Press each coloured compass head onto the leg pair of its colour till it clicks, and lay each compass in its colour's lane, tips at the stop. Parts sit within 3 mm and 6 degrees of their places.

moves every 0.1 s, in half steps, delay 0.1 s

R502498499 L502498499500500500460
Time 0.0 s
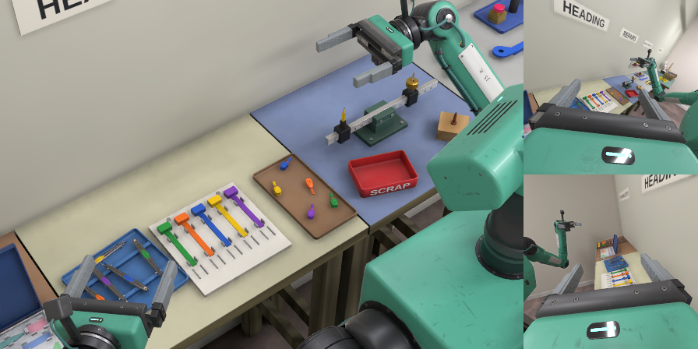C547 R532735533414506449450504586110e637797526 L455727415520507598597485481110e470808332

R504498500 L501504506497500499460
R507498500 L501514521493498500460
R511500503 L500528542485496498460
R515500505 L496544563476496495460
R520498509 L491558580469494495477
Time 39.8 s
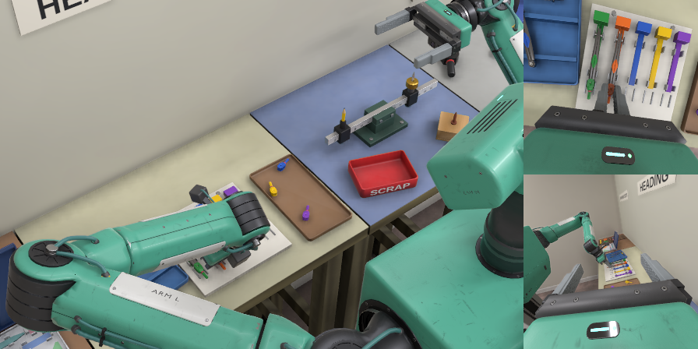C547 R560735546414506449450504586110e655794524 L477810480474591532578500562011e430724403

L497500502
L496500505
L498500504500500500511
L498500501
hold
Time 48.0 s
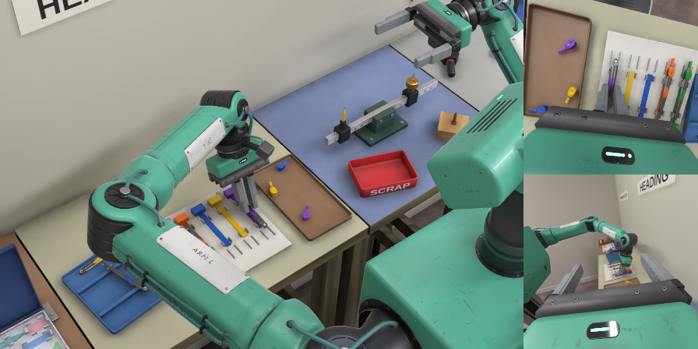C547 R560735546414506449450504586110e655794524 L492808509521594472421500439011e449735439

L501512497500500500512
L501508497
hold
hold
hold
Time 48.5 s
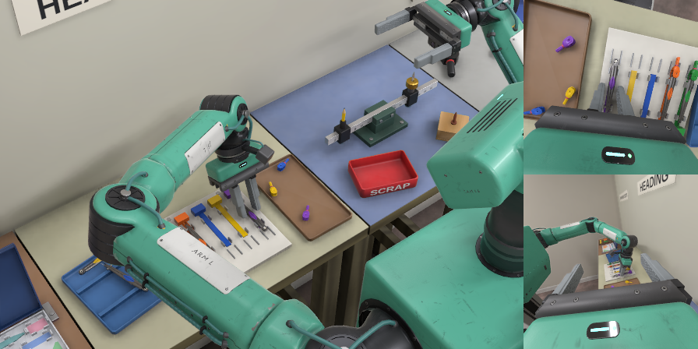C547 R560735546414506449450504586110e655794524 L492810509522594473421500438023e449737439

hold
L501484497
L505472497504506500500
L528468497515528498500e502478503
Re494502501 L556470497525550499500e506474506
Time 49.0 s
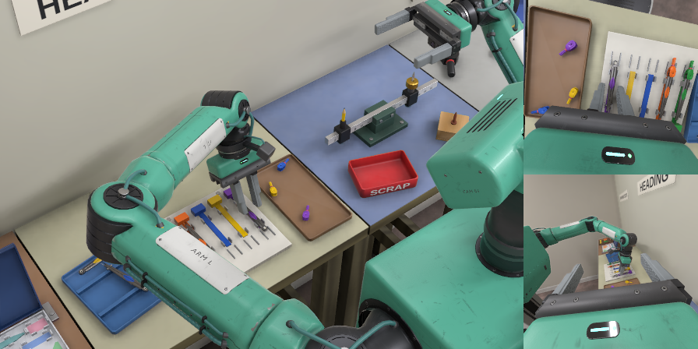C547 R560735546414506449450504586110e655794524 L493808509521594473420501440023e449735439

L576478499533568504500e512478512
L585492498534578506500e519488521
L581498499530576508500
L572508496527566510500
L550512498518546508500
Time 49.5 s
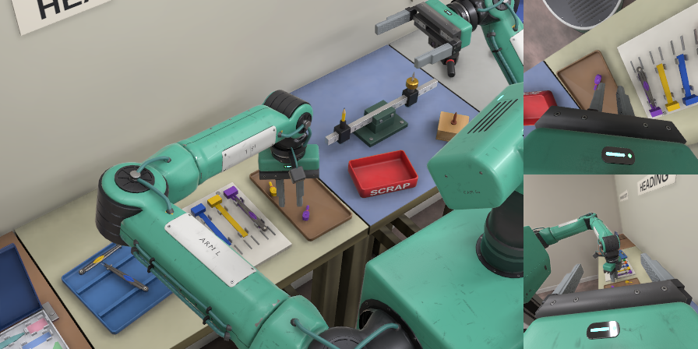C547 R560735546414506449450504586110e655795524 L514804509505600494400505506023e452730443

L527514498509526504500
L510510497504512502500
L502502496
hold
hold
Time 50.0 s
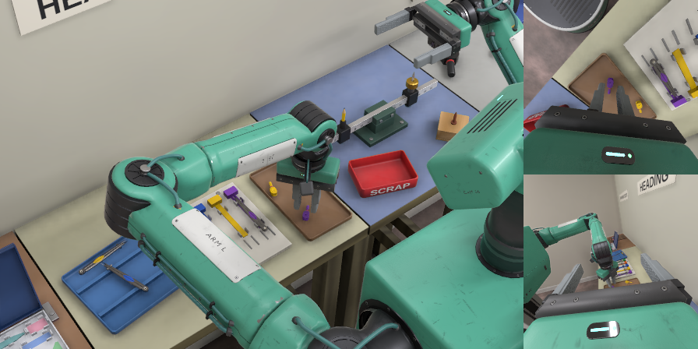C547 R560735546414506449450504586110e655795524 L520806509500600500403500524023e455730446

L500504500500494500500
L501508502500490500500
L503512501500490500500
L502516499500492500500
L501520497
